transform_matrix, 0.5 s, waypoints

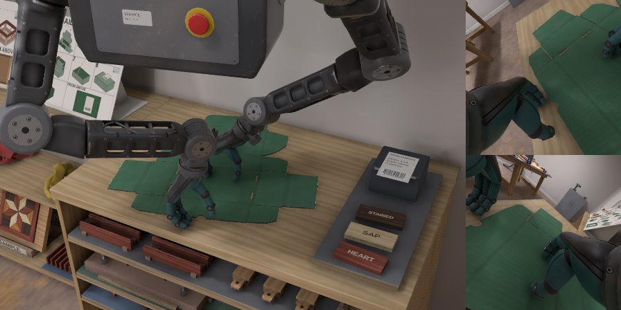R 311 44 17, 0 1 -100, -6 100 1, 62, tips 17 8 124, 21 87 126, 4 83 125, -12 86 122. L 116 41 28, 2 -42 -91, 6 -90 42, 52, tips 15 -13 124, 21 -80 126, 4 -81 126, -12 -81 122. Base. Camera -904 -357 897, 81 24 -54, 28 -96 -2
right matrix: -0.998 -0.063 0.002 0.311 -0.063 0.998 0.006 0.044 -0.002 0.006 -1.000 0.017; gripper: 0.062; thumb: 0.017 0.008 0.124; index: 0.021 0.087 0.126; middle: 0.004 0.083 0.125; ring: -0.012 0.086 0.122
left matrix: 0.998 0.057 0.017 0.116 0.059 -0.904 -0.423 0.041 -0.009 0.423 -0.906 0.028; gripper: 0.052; thumb: 0.015 -0.013 0.124; index: 0.021 -0.080 0.126; middle: 0.004 -0.081 0.126; ring: -0.012 -0.081 0.122
base: 0.000 0.000 0.000

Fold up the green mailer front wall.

right matrix: -0.998 -0.067 0.001 0.306 -0.067 0.998 0.000 0.038 -0.001 0.000 -1.000 0.004; gripper: 0.061; thumb: 0.015 0.009 0.125; index: 0.021 0.086 0.126; middle: 0.004 0.085 0.125; ring: -0.012 0.087 0.122
left matrix: 0.998 0.058 0.016 0.124 0.059 -0.904 -0.424 0.040 -0.010 0.424 -0.906 0.028; gripper: 0.053; middle: 0.004 -0.080 0.125
